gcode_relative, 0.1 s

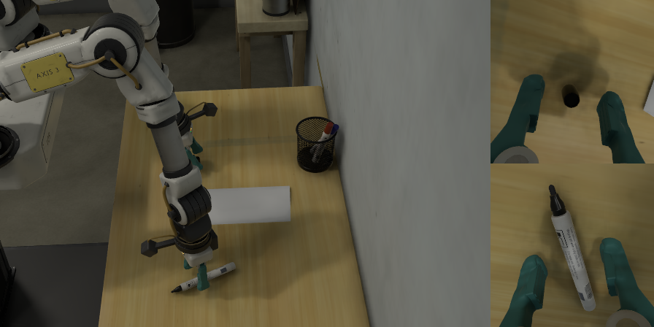R 421 -245 33, 0 0 -100, -44 90 0, 46. L 418 100 33, 37 0 -93, 0 -100 0, 46. Camera 501 -1191 1175, 2 74 -67, 100 -4 -2

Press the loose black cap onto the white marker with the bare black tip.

T1 G91 G1 X-0.4 Y-0.5 Z-4.0 A0.0 B0.0 C0.0 S40.1
T2 G91 G1 X-0.3 Y-0.3 Z-1.9 A0.0 B-0.2 C0.0 S39.9
